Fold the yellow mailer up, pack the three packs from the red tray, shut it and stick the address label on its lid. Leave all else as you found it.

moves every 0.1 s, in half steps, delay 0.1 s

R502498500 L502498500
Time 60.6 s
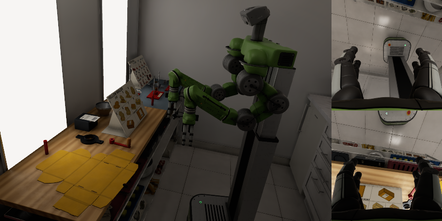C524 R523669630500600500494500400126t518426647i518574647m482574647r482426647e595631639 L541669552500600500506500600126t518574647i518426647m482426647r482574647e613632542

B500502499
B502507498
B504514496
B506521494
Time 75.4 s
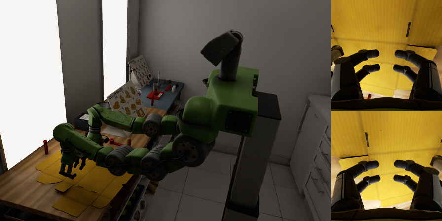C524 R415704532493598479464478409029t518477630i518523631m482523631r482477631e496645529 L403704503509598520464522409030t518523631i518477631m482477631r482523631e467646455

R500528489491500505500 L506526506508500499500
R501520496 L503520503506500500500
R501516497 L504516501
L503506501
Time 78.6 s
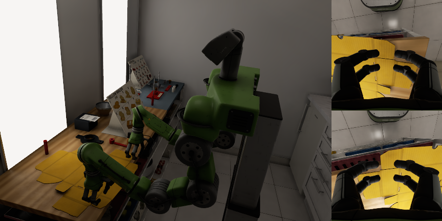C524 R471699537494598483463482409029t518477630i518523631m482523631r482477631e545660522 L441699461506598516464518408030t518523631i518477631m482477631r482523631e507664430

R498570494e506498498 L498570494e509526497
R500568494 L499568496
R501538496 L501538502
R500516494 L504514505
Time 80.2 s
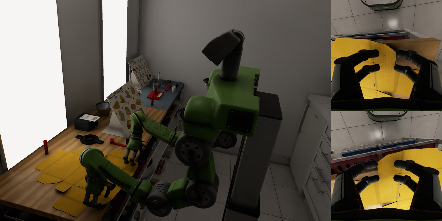C524 R470707535494598483463482409029t518477631i518523631m482523631r482478630e546659521 L441707462506598516464517408029t518523631i518477631m482477631r482523631e508668429

R505524507t500500499r500499501 L497524492t500500499r500501500
R501520497t500497501r500498501 L503520501t500503501
R501510496 L503510503
R500504494 L505502507
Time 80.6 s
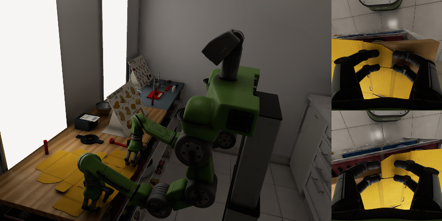C524 R471711537494598483463482409028t518479630i518523631m482523631r482478631e546661522 L441711460506598516464518408028t518521630i518477631m482477631r482522631e508669429

R498500490 L505498509
R497498486 L506498511
R497496486 L506498511
R497496486 L507496512
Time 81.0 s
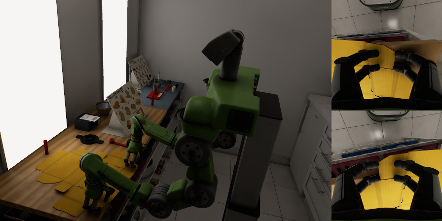C524 R470712535494598484463483409031t518475631i518523631m482523631r482476631e546661521 L441711462506599516464517408031t518524631i518477631m482477631r482524631e509670429

R496492484t500503499 L509492514
R496484484r500504499 L510484516t500496499r500496499
R496474482t500507498r500506498 L510474516t500493498r500494498
R494464477t500503498i500491496m500491496r500513494 L512466521t500497498i500509496m500509496r500487494
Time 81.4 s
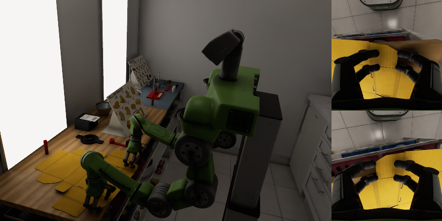C524 R469709534494599484463483409037t518470633i518523631m482523631r482471633e546660521 L442709463505599516464516408037t518530633i518477631m482477631r482530633e508668430

R491460469t500512495i500481490m500481490r500524488 L515462529t500489495i500519490m500520490r500476488
R488464460t500520491i500474484m500474484r500534480e480518497 L518464538t500481491i500526484m500526483r500467480e499470509
R485472452t500517494i500484491m500484491r500530484e479524495 L521472548t500484494i500516491m500516490r500471484e502470510
R482488445t500505501i500498501m500498501r500517494 L523488553t500494500i500505500m500505500r500481494e502482512
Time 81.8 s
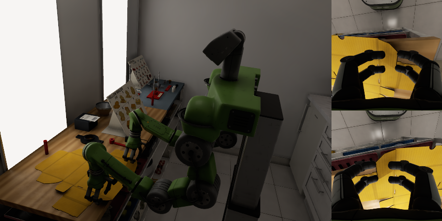C524 R468701531493599486463484409014t518477628i518506622m482506622r482478627e544659521 L443700466504599515464516408014t518523627i518493622m482494622r482522627e508664431

R480496450t500501504i500508508m500504505r500502504 L520496548t500508509i500477513m500481510r500512509e500494513
R483502453t500499505i500512508m500508506r500497505 L520502544t500511510i500477512m500481510r500514509e500502513
R486510456t500497505i500511505m500510506r500494505 L519510542t500513510r500516508e503506509
R486524461496500501500t500494505i500509503m500510505r500491505e496508495 L518528538505500496500t500513509r500514507e503520508
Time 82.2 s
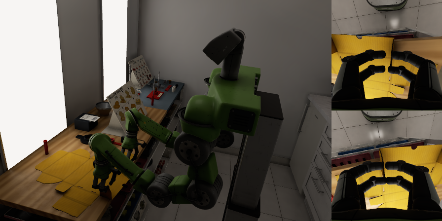C524 R464697519494599484464483408005t518487625i518509626m482508625r482492624e540661519 L447696477505599516464517408020t518517626i518482630m482482629r482515626e508661434

R485534465491500503500i500507503m500508503r500491505 L517542534509500495500t500513509r500512506
R487534471487500505500t500496502i500508503m500507503r500491505 L514546527512500493500t500508505r500509505
R494532477488500507500t500495502i500508503m500508503r500489504 L509532520513500495500t500497498
R499530485491500505500r500490503 L508530510511500496500t500493496r500498500
